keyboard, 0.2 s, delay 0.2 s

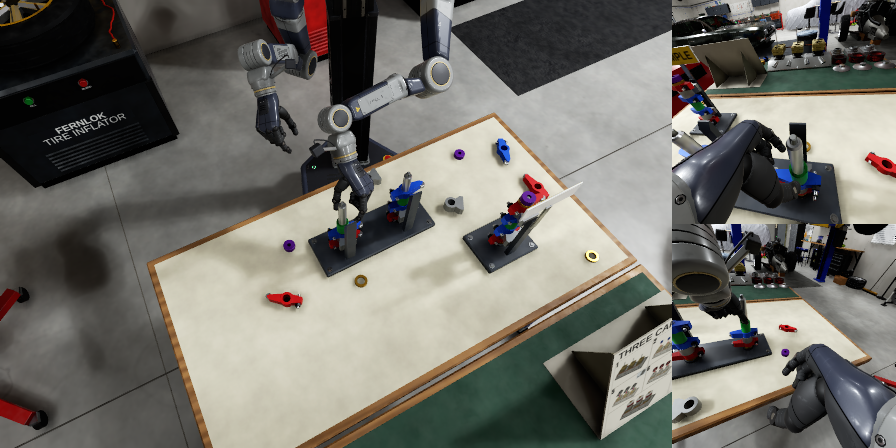R -143 895 780, 46 88 -11, -23 0 -97, 33, tips 15 14 124, 15 80 126, 6 43 74, -10 40 66, -21 39 60. L 10 924 562, -27 89 -36, -81 0 59, 31, tips 15 -15 124, 15 -78 125, 7 -44 68, -10 -41 60, -22 -40 54. Base. Camera 1094, -2 87 50, 100 2 0

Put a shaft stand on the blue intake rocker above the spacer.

R> d3 f1 L> d26 r12 w29 i1 e7 z2 little -1 0 1
